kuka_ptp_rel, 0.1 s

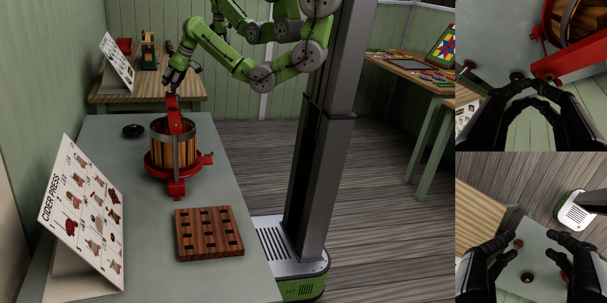R joints 62 -27 92 53 108 162 -76, 262 -532 344, 0 0 -100, -53 85 0, 50, tips 18 -33 146, 18 33 146, -18 33 147, -18 -33 146. L joints -35 2 40 79 138 119 53, 522 -103 311, 36 -22 -91, 51 86 0, 0, tips 18 5 147, 18 -5 147, -18 -6 146, -18 5 146. Torso joints 832. Base. Camera 578 1257 765, -19 -85 -48, -98 19 6

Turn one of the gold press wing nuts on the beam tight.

R: PTP_REL {A1 -0.11, A2 0.20, A3 -0.15, A4 -0.09, A5 -0.02, A6 -0.02, A7 0.11}
R: GRIP(50.3)
L: PTP_REL {A1 1.34, A2 -1.27, A3 0.42, A4 1.08, A5 0.36, A6 0.38, A7 -1.35}
L: SET_thumb({thumb_x 0.2, thumb_y -1.9, thumb_z -0.2})
L: SET_index({index_x 0.0, index_y 2.4, index_z -0.9})
L: SET_middle({middle_x 0.0, middle_y 2.5, middle_z -1.0})
L: SET_ring({ring_x 0.0, ring_y -1.9, ring_z -0.9})
